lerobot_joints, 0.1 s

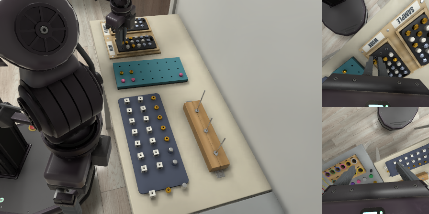R joints -20 126 25 119 -73 29 138, 405 -325 258, 0 0 -100, 0 100 0, 110. L joints 95 64 -115 123 -71 -9 123, 365 256 58, 0 0 -100, 40 92 0, 11. Torso joints 732. Base. Camera 496 -490 693, 4 60 -80, 99 8 12
{"right_j1.pos": -19.8, "right_j2.pos": 125.7, "right_j3.pos": 24.8, "right_j4.pos": 119.4, "right_j5.pos": -72.8, "right_j6.pos": 29.0, "right_j7.pos": 137.9, "right_grip.pos": 100, "left_j1.pos": 94.9, "left_j2.pos": 63.7, "left_j3.pos": -115.3, "left_j4.pos": 122.6, "left_j5.pos": -70.8, "left_j6.pos": -9.3, "left_j7.pos": 123.2, "left_grip.pos": 10, "t1.pos": 731.6, "forward.pos": 0.0, "left.pos": 0.0, "turn_left.pos": 0.0}

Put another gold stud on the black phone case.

{"right_j1.pos": -19.8, "right_j2.pos": 125.7, "right_j3.pos": 24.8, "right_j4.pos": 119.4, "right_j5.pos": -72.7, "right_j6.pos": 29.0, "right_j7.pos": 137.9, "right_grip.pos": 100, "left_j1.pos": 93.2, "left_j2.pos": 63.1, "left_j3.pos": -115.8, "left_j4.pos": 121.2, "left_j5.pos": -69.1, "left_j6.pos": -10.5, "left_j7.pos": 122.3, "left_grip.pos": 0, "t1.pos": 731.6, "forward.pos": 0.0, "left.pos": -0.1, "turn_left.pos": 0.0}
